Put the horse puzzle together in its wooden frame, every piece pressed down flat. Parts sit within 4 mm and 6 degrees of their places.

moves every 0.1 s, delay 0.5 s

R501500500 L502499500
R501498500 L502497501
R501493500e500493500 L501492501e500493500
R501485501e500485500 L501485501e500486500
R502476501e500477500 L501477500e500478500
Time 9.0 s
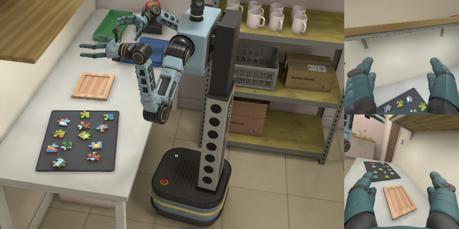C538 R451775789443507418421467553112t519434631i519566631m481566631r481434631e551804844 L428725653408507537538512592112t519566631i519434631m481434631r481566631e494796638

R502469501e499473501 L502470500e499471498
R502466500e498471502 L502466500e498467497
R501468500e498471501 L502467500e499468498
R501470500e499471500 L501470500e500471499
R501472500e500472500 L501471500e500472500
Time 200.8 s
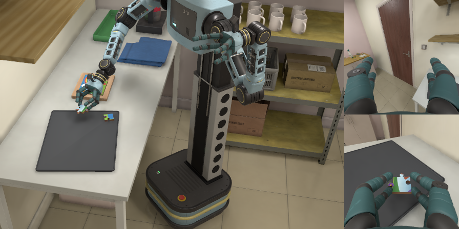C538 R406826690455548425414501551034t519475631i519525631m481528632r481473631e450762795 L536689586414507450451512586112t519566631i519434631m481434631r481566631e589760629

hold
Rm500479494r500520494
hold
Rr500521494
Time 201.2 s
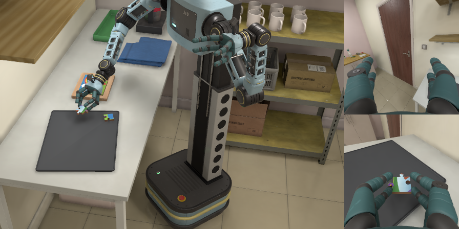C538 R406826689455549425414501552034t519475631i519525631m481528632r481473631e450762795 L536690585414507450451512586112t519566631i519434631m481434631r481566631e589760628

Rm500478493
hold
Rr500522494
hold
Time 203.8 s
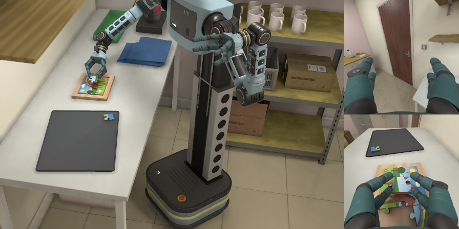C538 R409827761487549414401500515034t519475631i519525631m481527631r481473631e475754825 L536690585414507450451512586112t519566631i519434631m481434631r481566631e589760628

hold
hold
Rm500471489
Rr500530488
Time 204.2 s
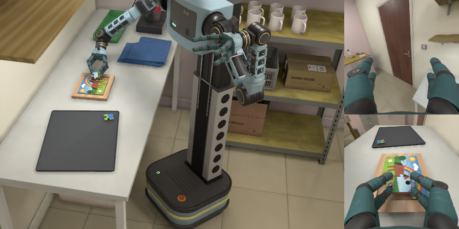C538 R410831774492548413400500509034t519475631i519525631m481527631r481473631e473756823 L535689585414507450451512586112t519566631i519434631m481434631r481566631e589760628

hold
Rm500470489
R502499500r500531488
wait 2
Rm500469488r500531487
Rr500532487
hold
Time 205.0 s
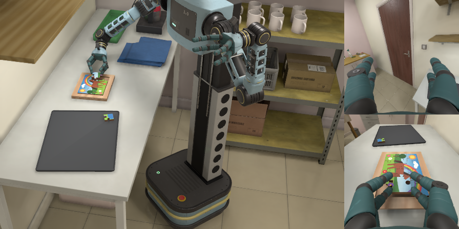C538 R409831774493549413400500508034t519475631i519525631m481527631r481473631e473756823 L535690585414507450451512586112t519566631i519434631m481434631r481566631e589760628

hold
R500502501498500500500
R500504502497500500500m500468487r500533486
R500505502
R500504501
R500503501m500467487
R500502500
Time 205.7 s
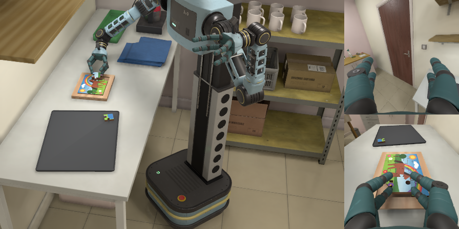C538 R410831774493549413400500508034t519475631i519525631m481527631r481473631e473756823 L535690585414507450451512586112t519566631i519434631m481434631r481566631e589760628

R501502500r500534485
R501503500
hold
Rm500466486
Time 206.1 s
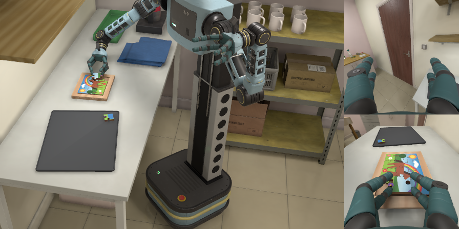C538 R410833775493546412400500508034t519475631i519525631m481527631r481473631e472758821 L535690585414507450451512586112t519566631i519434631m481434631r481566631e589760628

Rr500535485
hold
hold
Rt500487500i500513500m500477491r500524490
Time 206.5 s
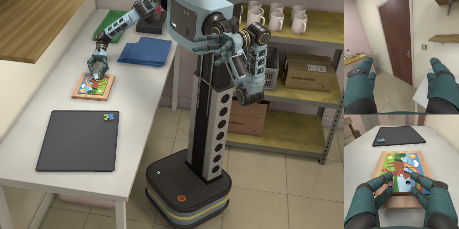C538 R410834775493546412400500508034t519475631i519525631m481527631r481473631e472759820 L536690585414507450451512586112t519566631i519434631m481434631r481566631e589760628

R500499500501500500500m500479492r500522491
Rm500481493r500520492
R500499500t500496500m500482494r500518493
Rm500484494r500516494
Rm500486495r500514495
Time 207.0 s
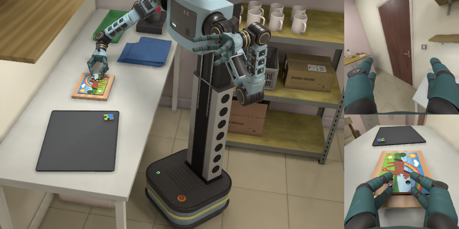C538 R410834775493546412400500508035t519475631i519526631m481527631r481473631e472759820 L536690585414507450451512586112t519566631i519434631m481434631r481566631e589760628

Rm500488496r500512496
R501499500m500490497r500510497
Rm500491498r500508498
Rm500493498r500506498
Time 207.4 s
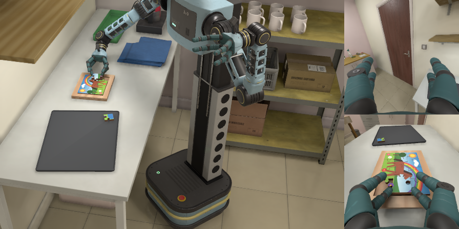C538 R409834775493547412400500508059t519462631i519538631m481528630r481473630e472759820 L535690585414507450451512586112t519566631i519434631m481434631r481566631e589760628

Rm500495499r500504499
Rm500497499r500503499
Rm500499500r500501500
Rm500500501r500499500
Rm500502501r500498501
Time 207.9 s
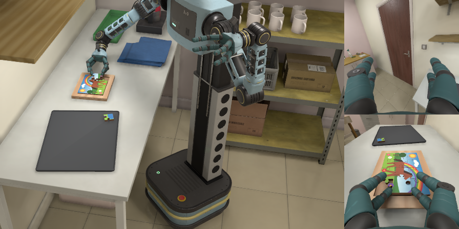C538 R410834775493547412400500508060t519462631i519538631m481528630r481472629e472759820 L535690585414507450451512586112t519566631i519434631m481434631r481566631e589760628

Rm500503501r500496501
Rm500504500r500494501
Rm500507500r500493501
hold
R500496501
R500490501m500503500r500498500
R504486499500500499500
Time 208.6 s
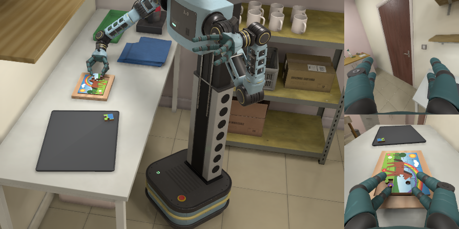C538 R410833775493547412400500508060t519462631i519538631m481531631r481469630e472759821 L535690585414507450451512586112t519566631i519434631m481434631r481566631e589760628

R513487495500500498500
R521491493499500497500e518492512
R526496492499500496500e519495510
R524500493499500496500
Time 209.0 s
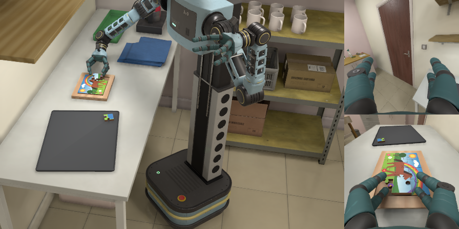C538 R409833775493547412400500508060t519462631i519538631m481537631r481463631e472759821 L535690585414507450451512586112t519566631i519434631m481434631r481566631e589760628

R516504495
R508506498
R502508500
R501509501
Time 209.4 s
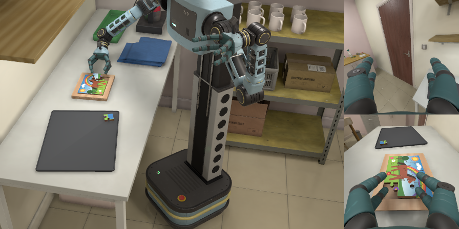C538 R413829773494547412400503508060t519462631i519538631m481538631r481462631e475755825 L535690585414507450451512586112t519566631i519434631m481434631r481566631e589760628

R501510500
R501509500
Rm500501501
hold
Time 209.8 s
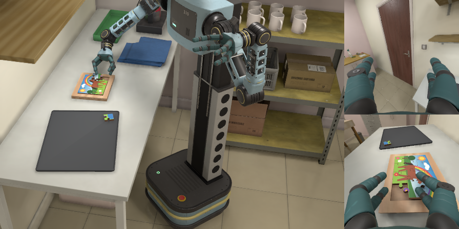C538 R418831772495547412401506509060t519462631i519538631m481538631r481462631e479755826 L536690585414507450451512586112t519566631i519434631m481434631r481566631e589760628

hold
Rm500500501
hold
hold
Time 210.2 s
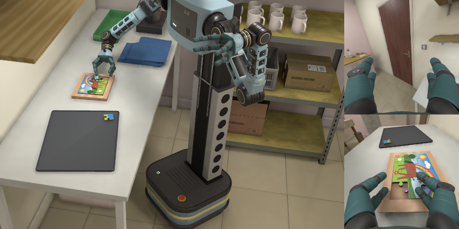C538 R419833772495547412400505508060t519462631i519538631m481538630r481462631e479757825 L536690585414507450451512586112t519566631i519434631m481434631r481566631e589760628

R500499500
R500496500
R499494496
R499493492
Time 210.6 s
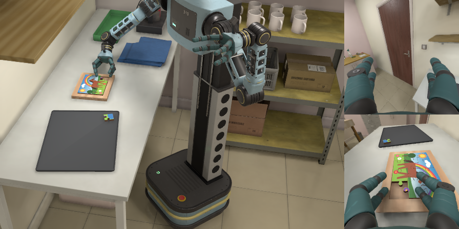C538 R418833772495547412400505508060t519462631i519538631m481538631r481462631e479757824 L536690585414507450451512586112t519566631i519434631m481434631r481566631e589760628

R499496488
R499500487m500500499
R499507489
R500513493
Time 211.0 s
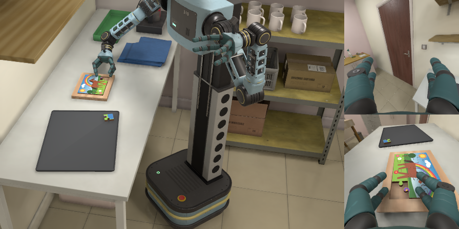C538 R418833772495547412401505508060t519462631i519538631m481538632r481462631e479757824 L536690585414507450451512586112t519566631i519434631m481434631r481566631e589760628

R500512497
R501508499
Rm500501501
R501507500
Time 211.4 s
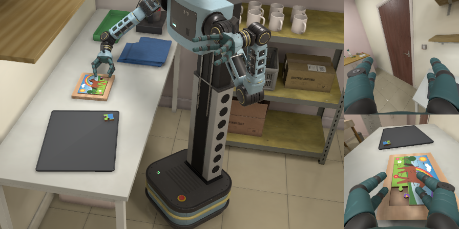C538 R418832768495547412401506508060t519462631i519538631m481538631r481462631e479757825 L536689585414507450451512586112t519566631i519434631m481434631r481566631e589760628

hold
Rm500501502
R501503500500500498500
R502496500501500501500
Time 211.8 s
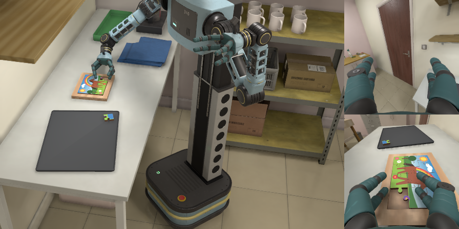C538 R418834767494547412400504508060t519462631i519538631m481538630r481462631e478759823 L536690585414507450451512586112t519566631i519434631m481434631r481566631e589760628

R502490498501499502500
R502486493m500501501
R503484485500498501500m500500499
R506485474501497501500m500499499e497490506
R508487460502495500500e492491504
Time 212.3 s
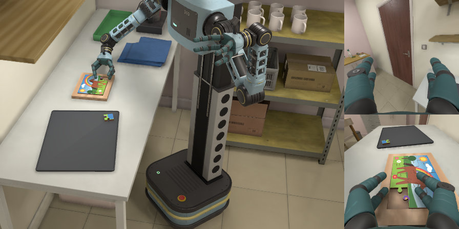C538 R418834767494547412400503509060t519462631i519538631m481537631r481462631e479759823 L536690585414507450451512586112t519566631i519434631m481434631r481566631e589760628

R510490446503493500500e486494500
R511492436503492500500e481499495
R512493430503492500500
R513494428503491500500
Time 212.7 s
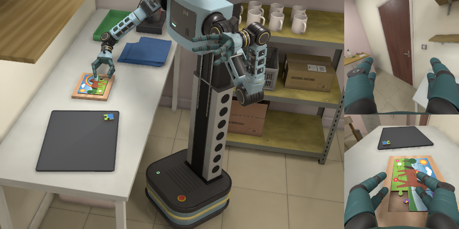C538 R418831765493548412400501508060t519462631i519538631m481539632r481462631e481757825 L535689585414507450451512586112t519566631i519434631m481434631r481566631e589760628

R513496427503491500500
R513498427503491500500
R513500427504491500500
R513503427504491501500
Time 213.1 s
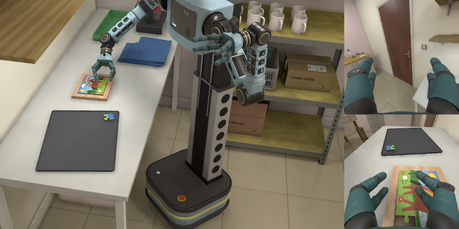C538 R422827750499550414400500501060t519462631i519538631m481538631r481462631e477754826 L536689585414507450451512586112t519566631i519434631m481434631r481566631e589760628

R513505427504491501500
R512508431503492501500
R511509440503493501500
R509510452503494501500
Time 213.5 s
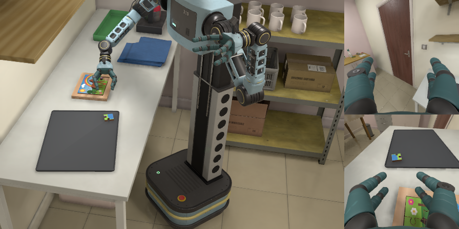C538 R427826727507553416400501491060t519462631i519538631m481538631r481462631e469758820 L536690585414507450451512586112t519566631i519434631m481434631r481566631e589760628

R507510467
R505508480
R503505491
hold
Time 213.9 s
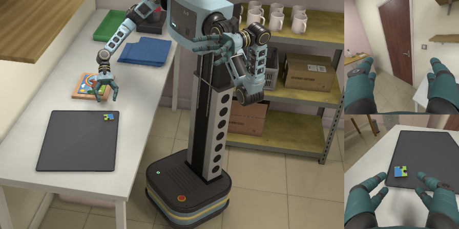C538 R432828703515557419402500482060t519462631i519538631m481538631r481462631e462765806 L535690585414507450451512586112t519566631i519434631m481434631r481566631e589760628

R500501500
hold
hold
R501506501500499500500t500503500i500497500m500497500r500503500
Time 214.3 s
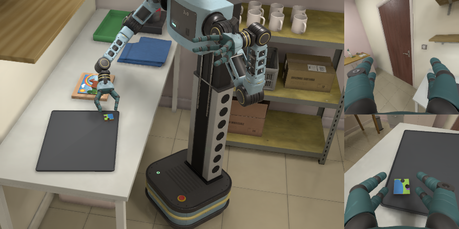C538 R435832690519559421403500477060t519462631i519538631m481538631r481462631e460770795 L536690585414507450451512586112t519566631i519434631m481434631r481566631e589760628

R501511502t500504500i500494500m500494500r500506500
R501515502t500503500i500497500m500497500r500503500
R500515502t500505499i500492499m500492499r500508499
R500513502t500501500i500501500m500501500r500499500
R500509501t500499500i500501500m500501500
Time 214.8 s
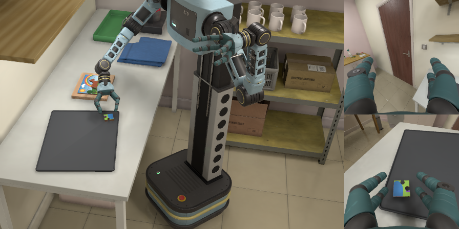C538 R435832689519559422403500477060t519462631i519538631m481538631r481462631e460770794 L536690585414507450451512586112t519566631i519434631m481434631r481566631e588760628

hold
R500502501
Rm500501500
hold
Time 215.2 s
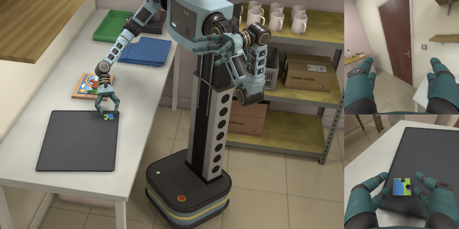C538 R435836690520559422403500476051t519466631i519533631m481533631r481467631e461772792 L536690585414507450451512586112t519566631i519434631m481434631r481566631e588760628

Rm500502500
hold
Rt500505500i500495500m500495500r500505500
Rm500495500
Rt500505500
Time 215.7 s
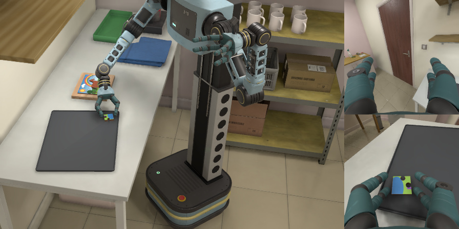C538 R435839689520559422403500476053t519465631i519534631m481534631r481466631e461773791 L536690585414507450451512586112t519566631i519434631m481434631r481566631e588760628

Rt500505500i500495500m500495500r500505500
Rt500505500i500495500m500495500r500505500
Rm500495500r500505500
Rt500499500i500499500m500499500r500502500
Rt500502499i500495499m500494499r500506499
Rt500507498i500489497m500487497r500513497
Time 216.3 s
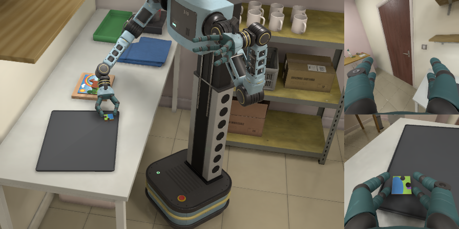C538 R435839690520559422403500476044t519470631i519530631m481531631r481468631e461773791 L536690585414507450451512586112t519566631i519434631m481434631r481566631e588760628

Rt500512496i500482494m500480494r500520494
Rt500510497i500485495m500480494r500520494
Rt500494502i500509502m500498500r500503500
R501498501i500514505r500503501
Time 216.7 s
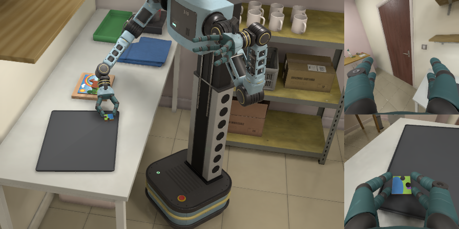C538 R435839690520559422403500476036t519473631i519526631m481529631r481470631e461773791 L536690585414507450451512586112t519566631i519434631m481434631r481566631e588760628

R501493501m500497501r500504501
R501487503t500497501e495493510
R500481507500501500500m500495500r500506499
R499478516i500501500m500494499r500506499
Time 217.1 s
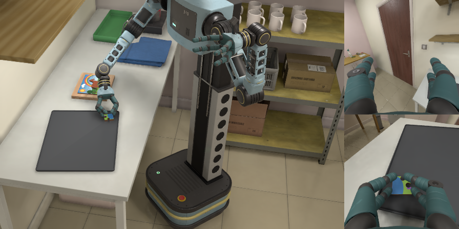C538 R435839689520559422403500476010t519484627i519510626m481527631r481472631e461773791 L536690585414507450451512586112t519566631i519434631m481434631r481566631e588760628

R497478527499503500500m500493499r500507499
R495481540499504500500
R494483552499506500500m500492498
R493487561500506500500r500508498
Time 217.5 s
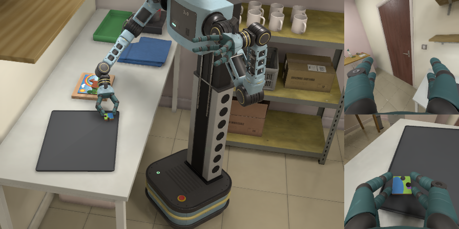C538 R435836690519559422403500476034t519474631i519525631m481529632r481472632e461772792 L536690585414507450451512586112t519566631i519434631m481434631r481566631e589760628

R493490567500507500500m500491498
R492494568500507500500m500491498r500509498
R492497569500507500500m500490498r500509498
R491498568500507500500r500510498
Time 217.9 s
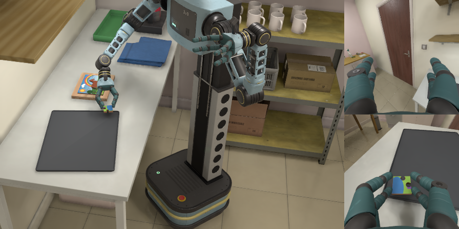C538 R433830699516559421402500480035t519474631i519525631m481529632r481472632e460767801 L536690585414507450451512586112t519566631i519434631m481434631r481566631e588760628

R491499569499507500500m500489498r500510497e519474528
R491500569499507500500m500489497r500511497
R492502569500507500500
R492505569500508500500m500488497r500511497
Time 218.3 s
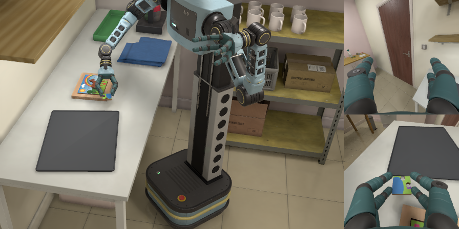C538 R430827719510559420401500487035t519474631i519525631m481528632r481472632e463758816 L536690585414507450451512586112t519566631i519434631m481434631r481566631e588760628

R492507569500508500500r500512497
R492509565500507500500m500487497
R493510558500506500500r500513497
R495510545500505500500m500486497e510502501
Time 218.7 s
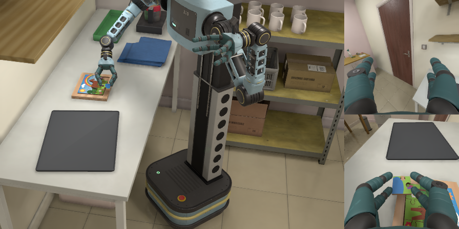C538 R426826741504559419400500495035t519474631i519525631m481528632r481472631e469749826 L535690585414507450451512586112t519566631i519434631m481434631r481566631e589760628

R497509532500504500500r500514497
R498507520m500485496
Rr500514496
Rr500515496
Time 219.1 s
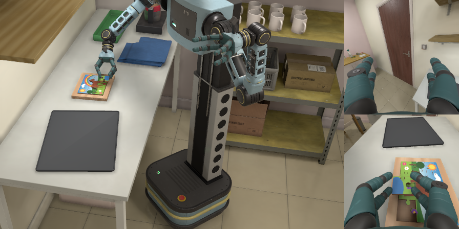C538 R423828762498559419400501503035t519474631i519525631m481528631r481472631e476747830 L536689585414507450451512586112t519566631i519434631m481434631r481566631e589760628

Rm500484496
Rr500516496
hold
R500501500501500501500m500483496
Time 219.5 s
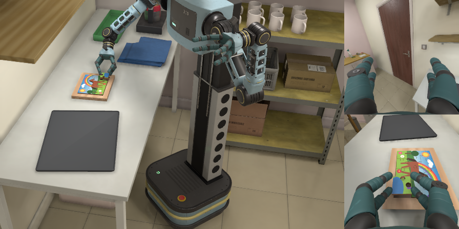C538 R421831772495559419400501507035t519474631i519525631m481528631r481472631e479748830 L536689585414507450451512586112t519566631i519434631m481434631r481566631e588760628

R500503499503501501500r500517496
R499505498505502501500m500482495
R499505499505502501500r500518495
R500503499
R500503500m500481495
Rr500519495
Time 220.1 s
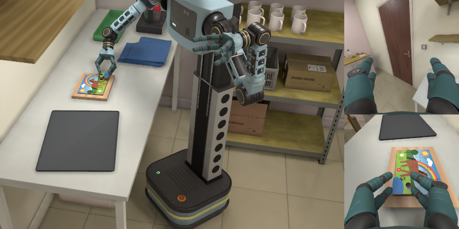C538 R421831773494559419400500507035t519474631i519525631m481528631r481472631e479748830 L536690585414507450451512586112t519566631i519434631m481434631r481566631e588760628

R500503500
R501503500r500520495
R501502500m500480494
Rr500520494
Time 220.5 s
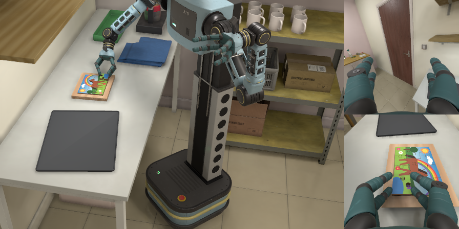C538 R420833772492563422400499509035t519474631i519525631m481527631r481472631e479747831 L536690585414507450451512586112t519566631i519434631m481434631r481566631e588760628

Rr500521494
Rm500479494
hold
Rr500522494
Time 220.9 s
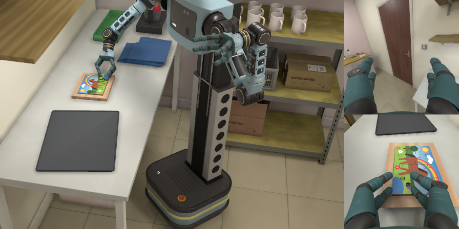C538 R420834772492563423400499509035t519474631i519525631m481527631r481472631e479748830 L536689585414507450451512586112t519566631i519434631m481434631r481566631e588760628

Rt500488500i500513500m500491497r500509497
R501500499501500500500m500493497r500507497
Rt500490500m500495497r500505497
Rm500497498r500503498
R501500500m500498499r500501499
Rm500500499r500500499
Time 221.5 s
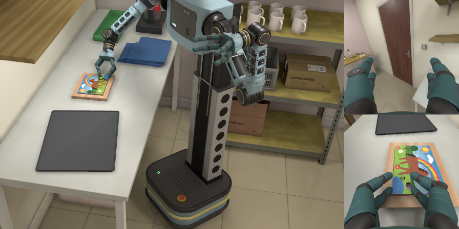C538 R420834772492563423400498509035t519474631i519525631m481527631r481473631e479748830 L536690585414507450451512586112t519566631i519434631m481434631r481566631e588760628

Rm500501500r500498500
R501499501m500503501r500497501
Rm500504501r500495501
Rm500506501r500493501
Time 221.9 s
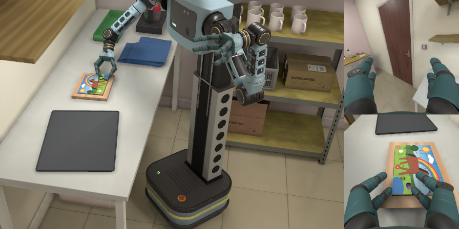C538 R421834772492564423400498509059t519462631i519537631m481529630r481472630e479747830 L536690585414507450451512586112t519566631i519434631m481434631r481566631e588760628

R500499500m500506501r500494501
hold
Rm500503500r500497500
hold
R501498500
R501493500
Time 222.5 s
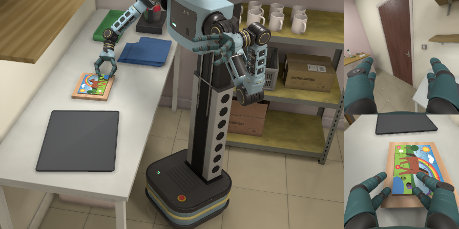C538 R421834772492564423400498509059t519462631i519538631m481533631r481467631e479747831 L536689585414507450451512586112t519566631i519434631m481434631r481566631e588760628

R499488500
R490487499500500501500
R480490498500500502500
R473495497501500503500
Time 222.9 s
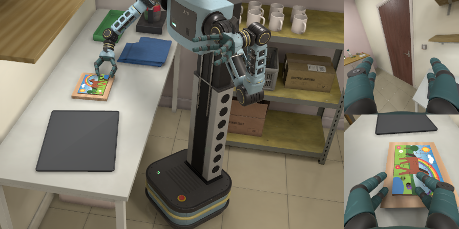C538 R421834772492564423400498509059t519462631i519538631m481538631r481462631e479747831 L536690585414507450451512586112t519566631i519434631m481434631r481566631e588760628

R471499497501500503500
R479503498
R488505499
R496506500
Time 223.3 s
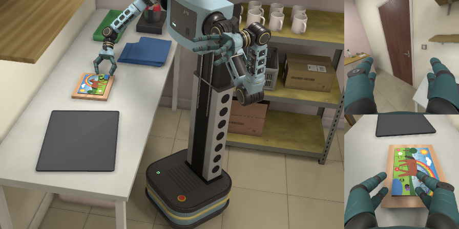C538 R419831772492564423400498509059t519462631i519538631m481538631r481462631e479745832 L536689585414507450451512586112t519566631i519434631m481434631r481566631e588760628

R500507500e497504497
R502508500e498505497
R501510500e498506496
R501509500
